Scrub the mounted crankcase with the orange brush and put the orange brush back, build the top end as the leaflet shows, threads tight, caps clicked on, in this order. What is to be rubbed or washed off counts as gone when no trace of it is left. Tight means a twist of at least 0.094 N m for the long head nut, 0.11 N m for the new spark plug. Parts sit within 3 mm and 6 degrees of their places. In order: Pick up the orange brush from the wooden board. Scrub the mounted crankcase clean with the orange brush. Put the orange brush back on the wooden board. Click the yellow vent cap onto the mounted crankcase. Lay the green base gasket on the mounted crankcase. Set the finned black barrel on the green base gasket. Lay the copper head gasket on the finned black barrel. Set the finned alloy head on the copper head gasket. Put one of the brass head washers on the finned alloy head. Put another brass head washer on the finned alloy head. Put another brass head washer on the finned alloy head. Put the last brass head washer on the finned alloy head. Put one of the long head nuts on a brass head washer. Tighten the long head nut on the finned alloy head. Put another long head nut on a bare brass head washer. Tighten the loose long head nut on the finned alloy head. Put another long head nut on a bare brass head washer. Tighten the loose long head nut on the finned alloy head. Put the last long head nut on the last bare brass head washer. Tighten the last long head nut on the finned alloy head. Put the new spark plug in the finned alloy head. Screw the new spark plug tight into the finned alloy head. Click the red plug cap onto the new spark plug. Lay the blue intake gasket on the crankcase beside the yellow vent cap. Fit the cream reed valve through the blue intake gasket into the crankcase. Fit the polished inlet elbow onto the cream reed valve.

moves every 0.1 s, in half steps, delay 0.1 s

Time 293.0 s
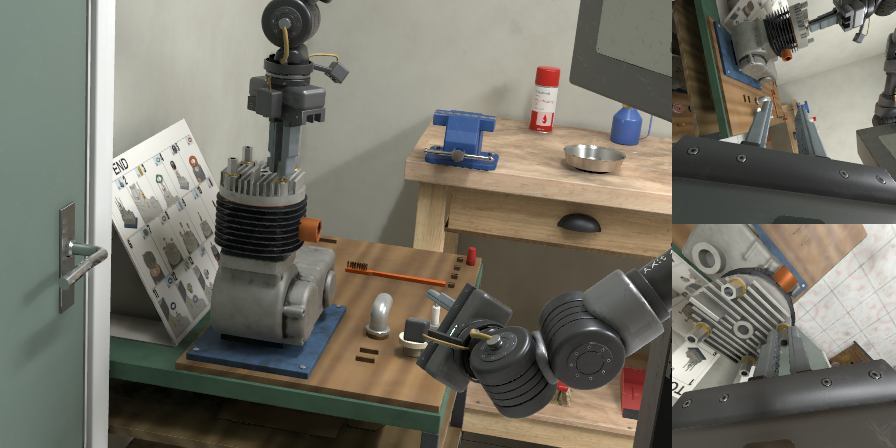C518 R489607639500600500557500418012e517519691 L537627568466509594547415525030e616573519

R500502500500618500500e501496497
R500502500500618500500
R500502500500620500500e500502500
R500502500500620500500e500500500
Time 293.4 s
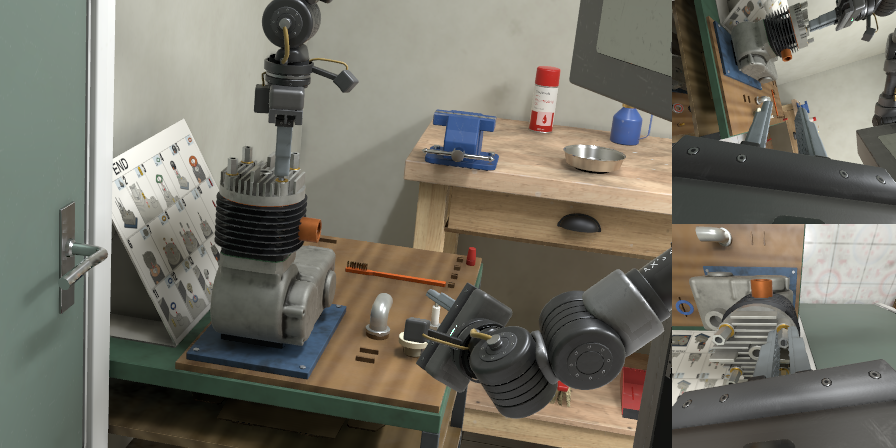C518 R489607639500600500482500402012e517519691 L537627568466509594547415525030e616573519

R500502500500620500500e500500500
R500502500500618500500e500500500
R500502500500618500500e501498497
R500502500500618500500e500500500
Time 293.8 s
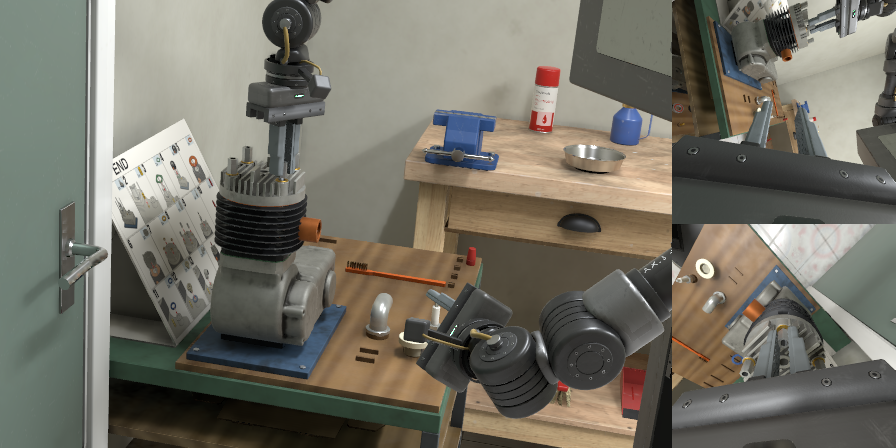C518 R489607639500600500423500436012e517519691 L537627568466509594547415525030e616573519

R500502500500618500500e500500500
R500502500500618500500e499504503
R500502500500618500500e500502500
R500502500500618500500e500502500
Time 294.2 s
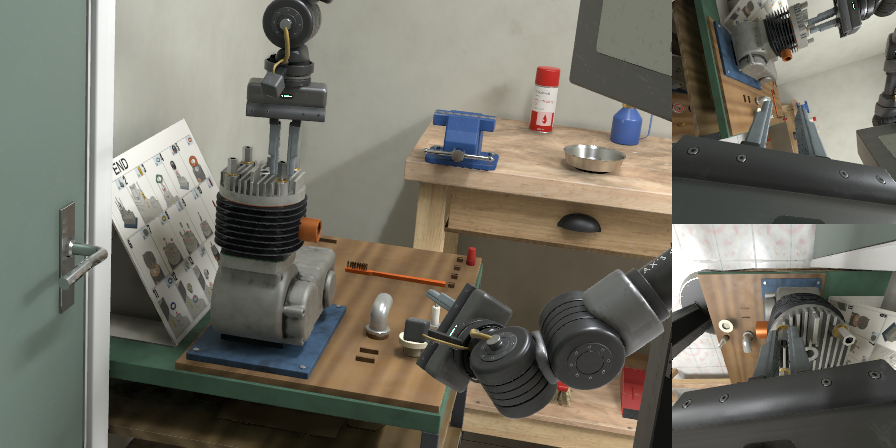C518 R489607639500600500400500510012e517519690 L537627568466509594547415525030e616573519

R500502500500618500500e501498497
R500502500500618500500e501498497
R500502500500618500500
R500502500500612500500
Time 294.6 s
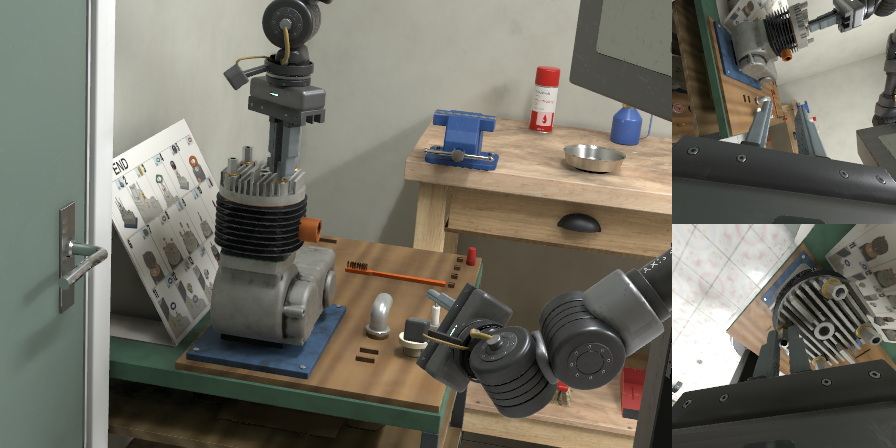C518 R489607639500600500444500583012e517519690 L537627568466509594547415525030e616573519

R500502500500576500500
hold
hold
R500502500500500500500
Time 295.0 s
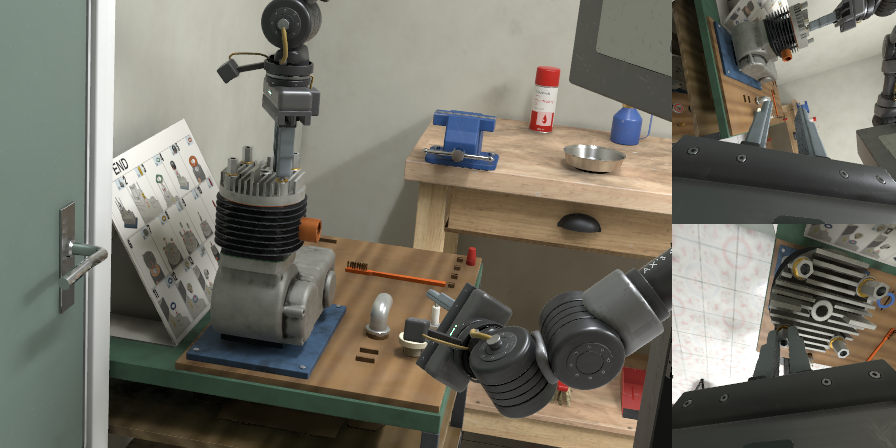C518 R489607639500600500475500597012e517521690 L537627568466509594547415525030e616573519

hold
R500502500500500500510
hold
hold
hold
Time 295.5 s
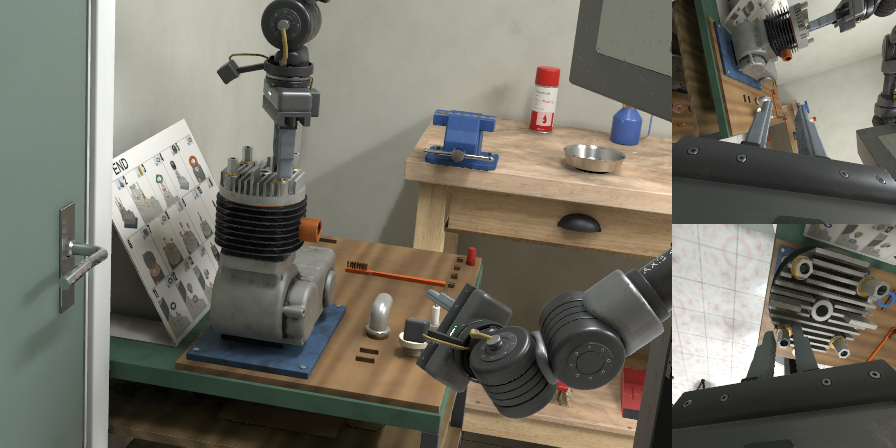C518 R489608639500600500476500597022e517522690 L537627568466509594547415525030e616573519

R500500500500474500500
R500500500500432500500e503478501
R500498500500396500500
R500498500500382500500
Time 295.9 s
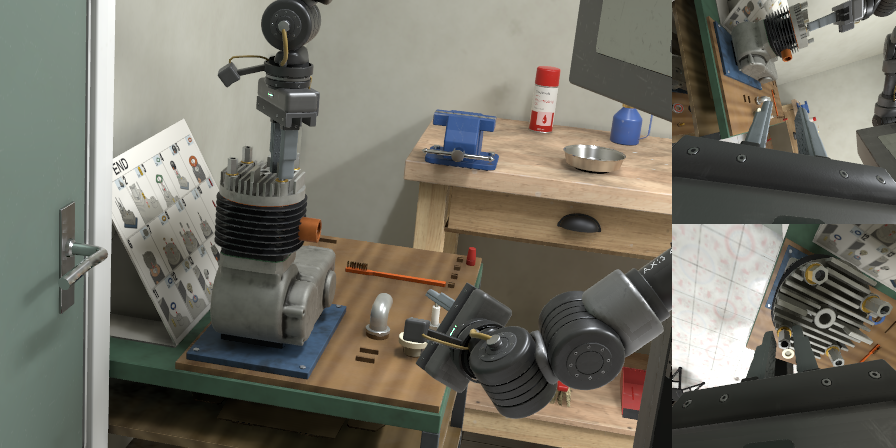C518 R489608639500600500450500587022e517520690 L537627568466509594547415525030e616573519

R500498500500380500500
R500500500500380500500
R500498500500378500500e508470493
R503500501500380500500
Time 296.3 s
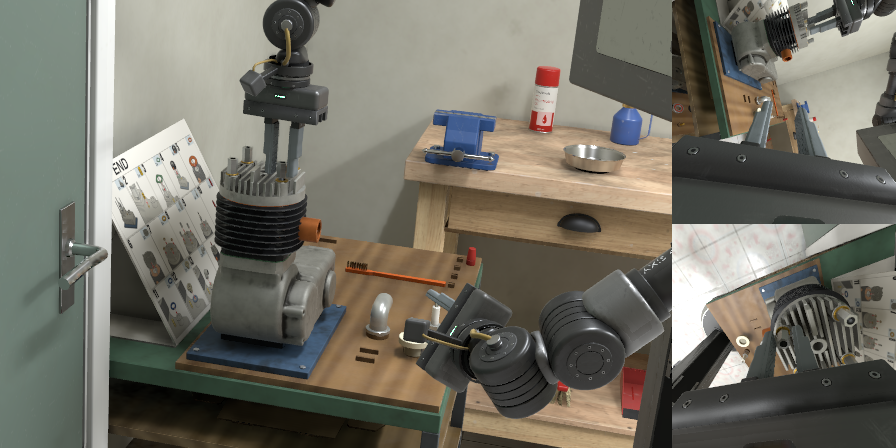C518 R489608639500600500401500514022e518514689 L537627568466509594547415525030e616573519

R501498502500380500500e504484499
R501498502500382500500e501494502
R498498501500380500500e499502503
R498500501500380500500
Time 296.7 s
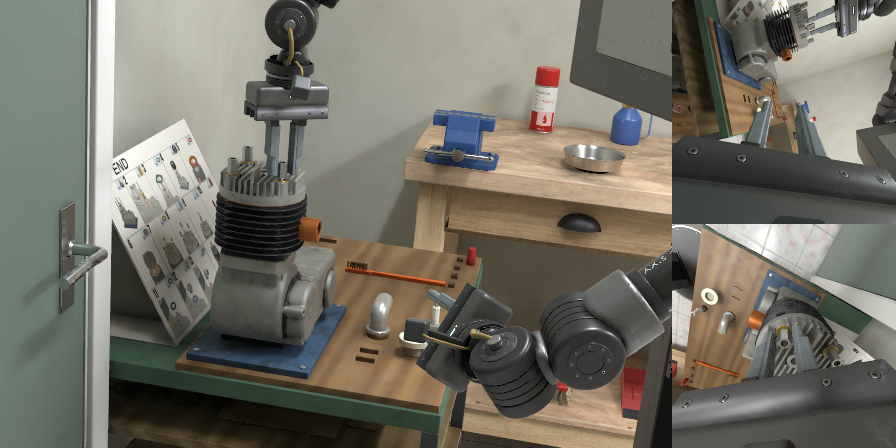C518 R489607639500600500421500438022e519512688 L537627568466509594547415525030e616573519

R500500500500380500500e500500500
R502498499500380500500e500500500
R502500499500378500500e500500500
R500500500500380500500e501498497
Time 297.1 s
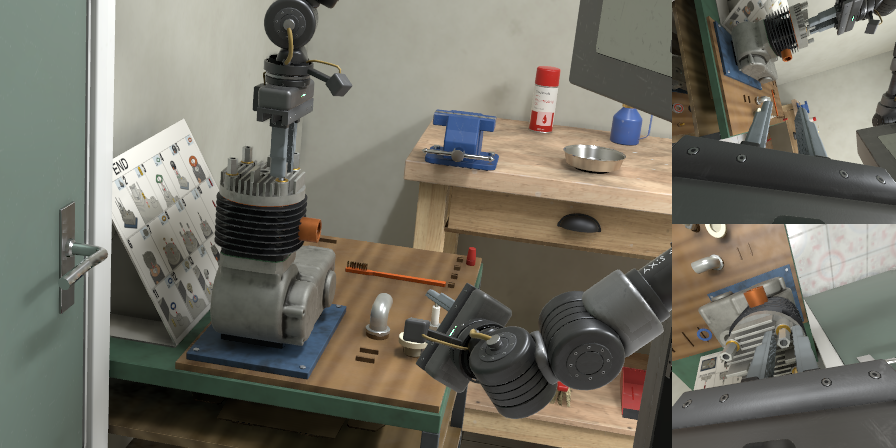C518 R489607639500600500490500400022e519512688 L537627568466509594547415525030e616573519

R500498500500380500500e500500500
R501500502500380500500e499502503
R501500502500380500500e499502503
R501500502500380500500e500500500
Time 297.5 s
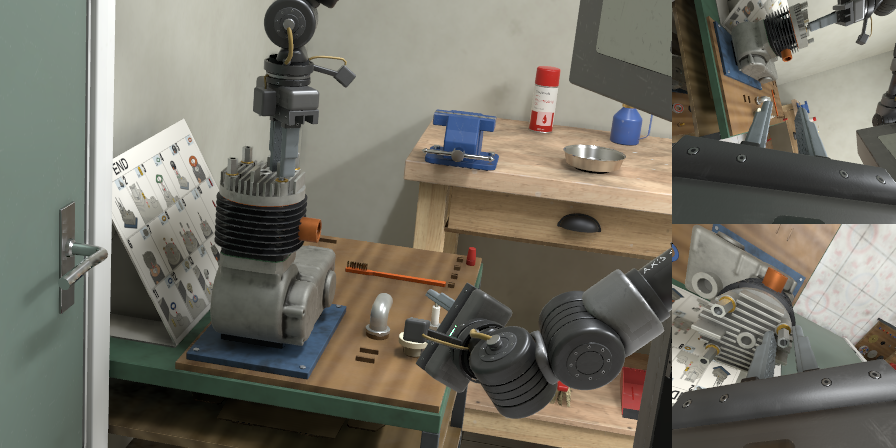C518 R489607639500600500565500424022e519512688 L537627568466509594547415525030e616573519

R500498500500380500500e500500500
R500498500500380500500e501498497
R500498500500380500500e501498497
R500500500500380500500e501498497
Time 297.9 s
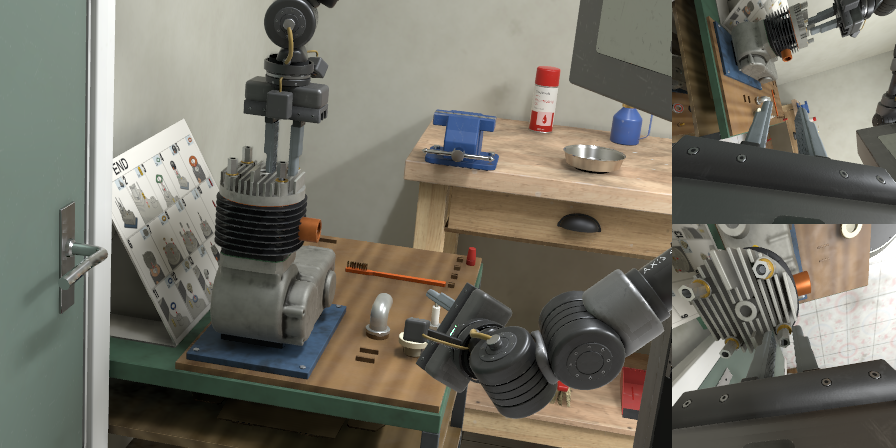C518 R489607639500600500600500494022e519511688 L537627568466509594547415525030e616573519

R500500500500380500500e500500500
R500500500500380500500e500500500
R501500502500404500500e498504501
R500498500500446500500
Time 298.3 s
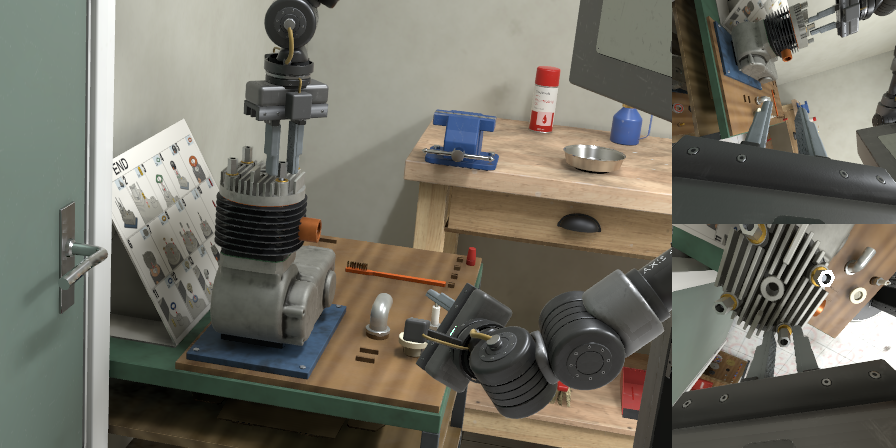C518 R489607639500600500576500565022e519511688 L537627568466509594547415525030e616573519

R500500500
hold
R501500502500500500478
hold
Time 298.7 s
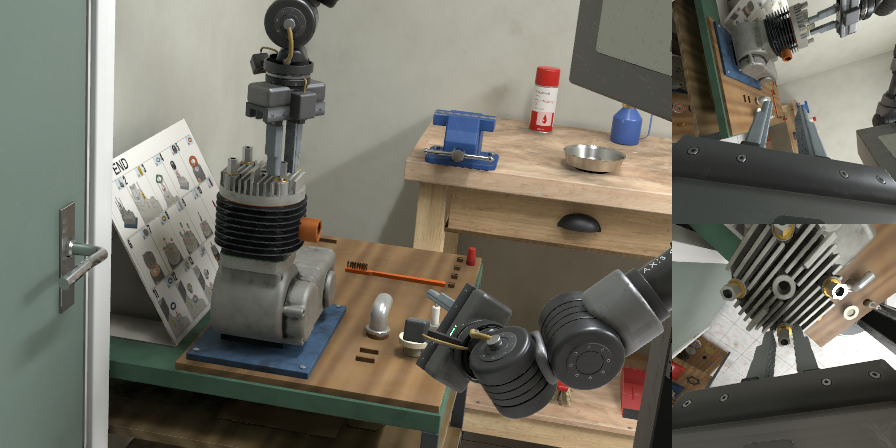C518 R489607639500600500571500570022e519512688 L537627568466509594547415525030e616573519

hold
hold
hold
hold
R500500500500524500500
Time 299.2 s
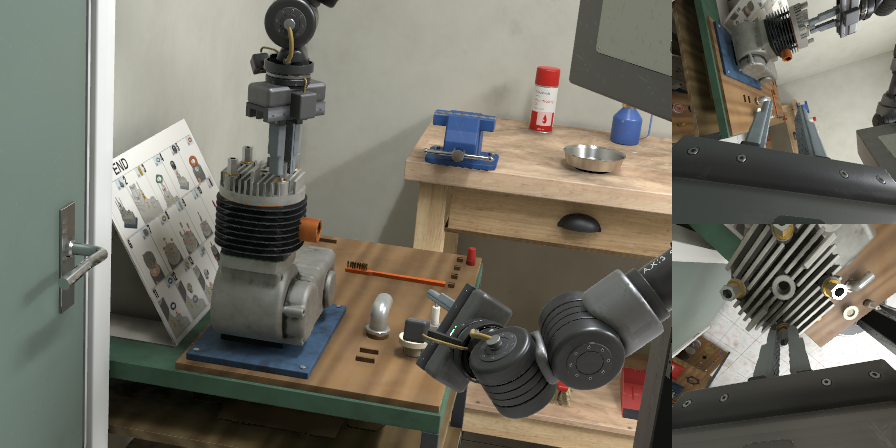C518 R489607639500600500571500570012e519512688 L537627568466509594547415525030e616573519

R500500500500564500500
R500500500500600500500
R500500500500614500500
R500500500500616500500
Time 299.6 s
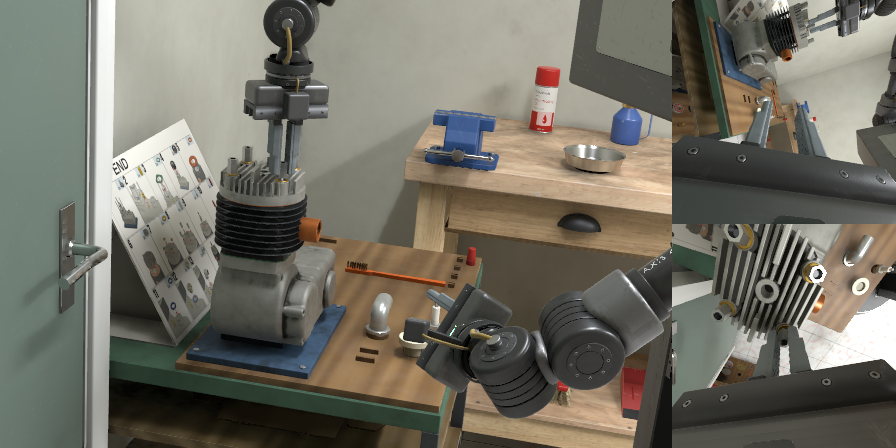C518 R489607639500600500595500532012e518514689 L537627568466509594547415525030e616573519

R500500500500616500500
R500500500500616500500e497516503
R500500500500616500500e499504503
R500500500500616500500e500498504
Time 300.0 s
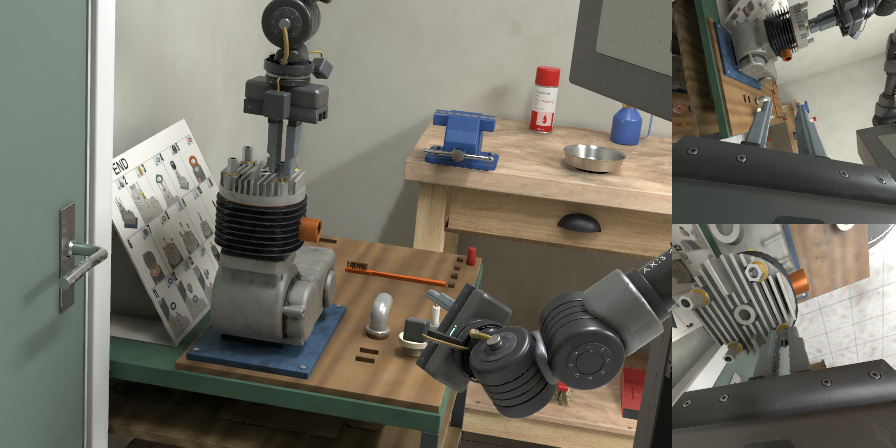C518 R489607639500600500590500456012e517519690 L537627568466509594547415525030e616573519

R500500500500618500500e500496504
R500500500500616500500e500498504
R500500500500616500500e500500500
R500500500500618500500e500498504
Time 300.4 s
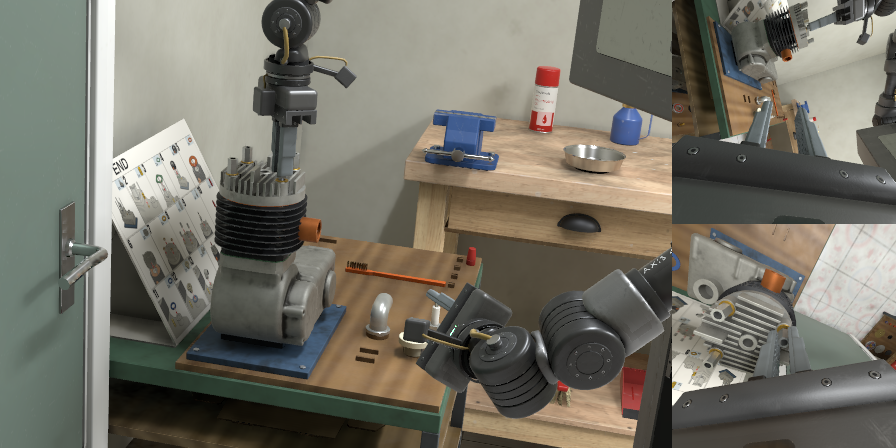C518 R489607639500600500524500403012e517518690 L537627568466509594547415525030e616573519

R500500500500618500500
R500500500500618500500e499502503
R500500500500616500500e500500500
R500500500500616500500e500500500
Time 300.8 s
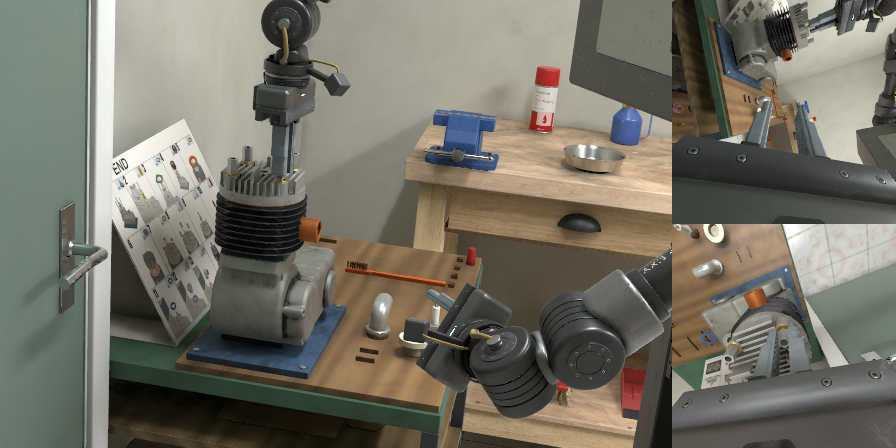C518 R489607639500600500448500415012e517519690 L537627568466509594547415525030e616573519

R500500500500616500500e500502500
R500500500500618500500e501496497
R500500500500616500500e501496497
R500500500500618500500e500500500
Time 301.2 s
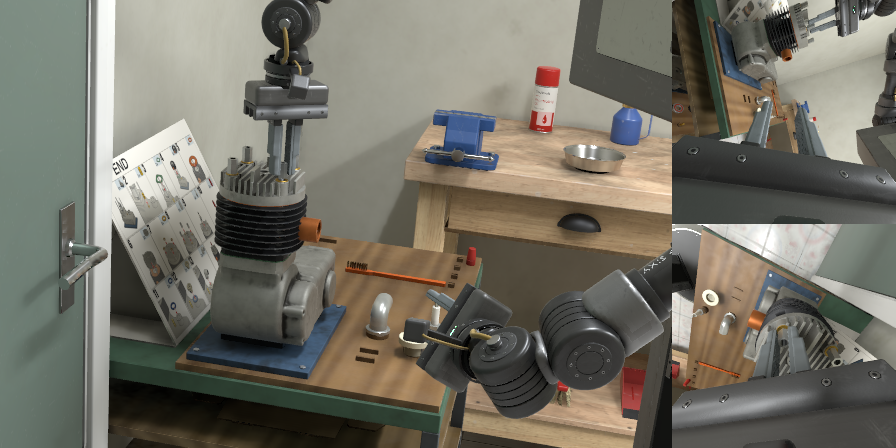C518 R489607639500600500406500467012e517519690 L537627568466509594547415525030e616573519

R500500500500616500500e500500500
R500500500500616500500e500500500
R500500500500616500500e500500500
R500500500500616500500e500502500
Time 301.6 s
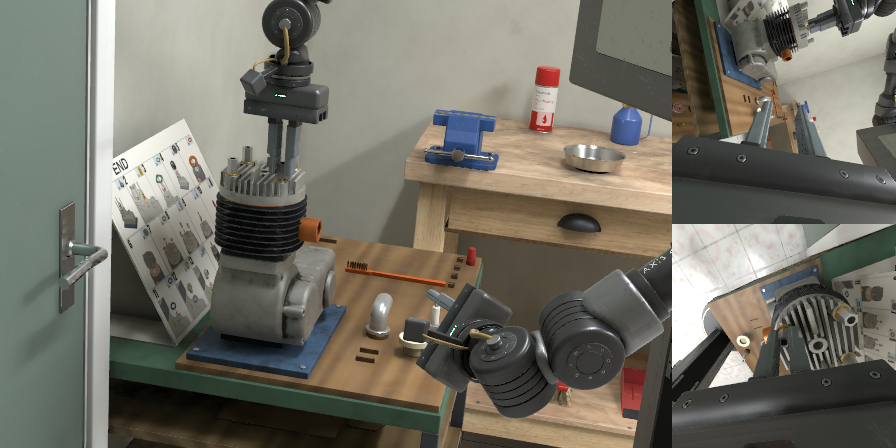C518 R489607639500600500414500551012e517519690 L537627568466509594547415525030e616573519

R500500500500616500500e501498497
R500500500500618500500
R500500500500616500500
R500500500500594500500
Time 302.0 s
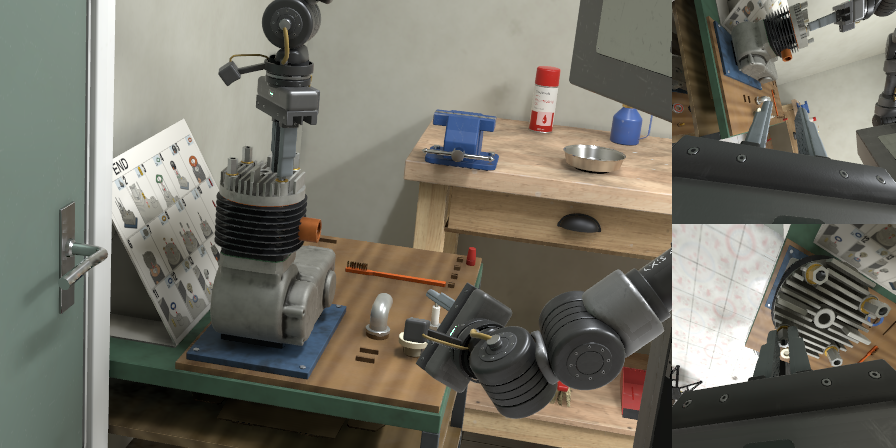C518 R489607639500600500475500597012e517520691 L537627568466509594547415525030e616573519

R500500500500552500500e499508498
hold
hold
hold
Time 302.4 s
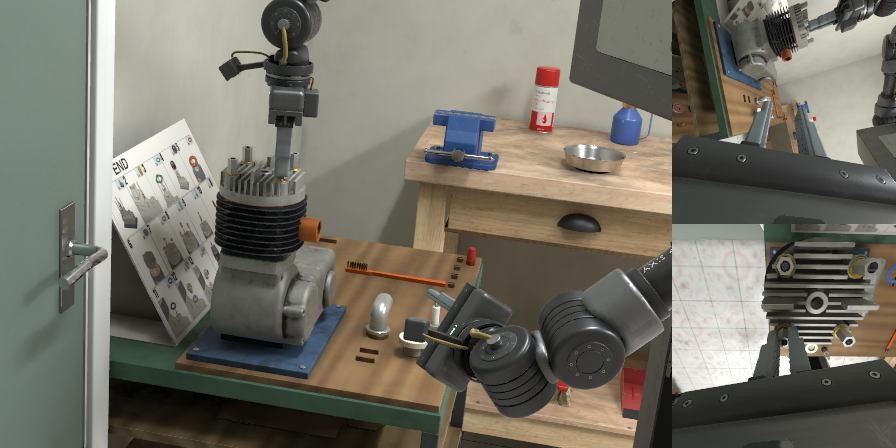C518 R489607639500600500498500600012e517521691 L537627568466509594547415525030e615573519

R500500500500500500510
hold
hold
hold
R500500500500492500500
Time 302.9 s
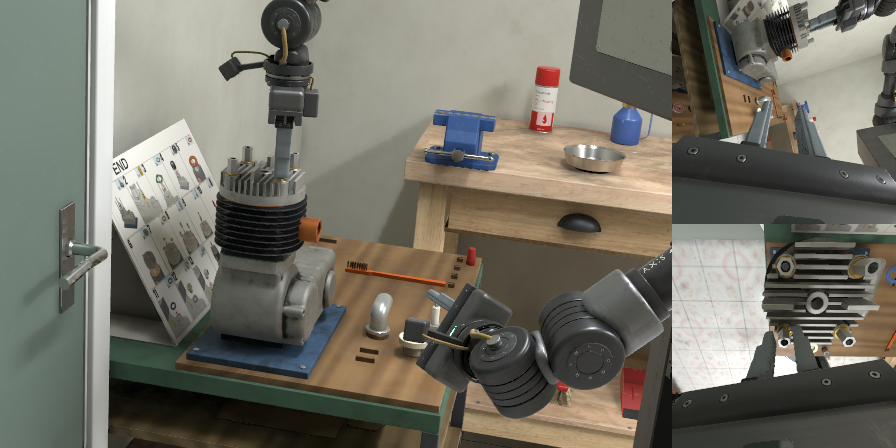C518 R489607639500600500498500600022e517521691 L537627568466509594547415525030e615573519

R500500500500454500500
R500500500500414500500
R501498502500388500500e505472496
R501500502500380500500
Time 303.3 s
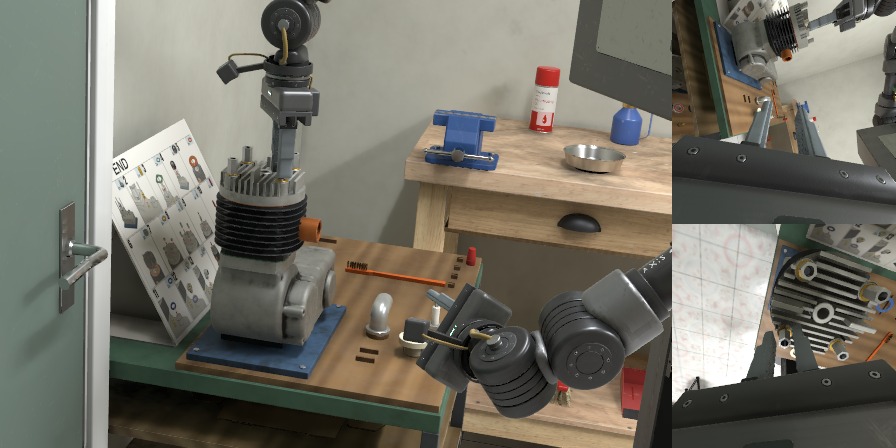C518 R489607639500600500453500588022e517519690 L537627568466509594547415525030e616573519

R500498500500378500500
R502500499500378500500
R500498500500380500500e509468490
R501500502500380500500
